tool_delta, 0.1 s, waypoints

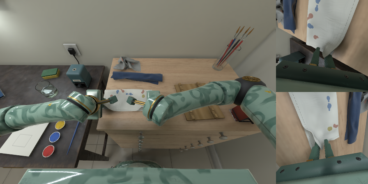R 58 435 238, 0 84 54, 1 -54 84, 16. L -171 438 246, 0 84 55, 0 55 -84, 16. Base. Head 0 55. Camera 1281, 0 82 57, 100 0 0

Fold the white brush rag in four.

R500493492507500500500 L500507493493500500500 B500500500 E500499
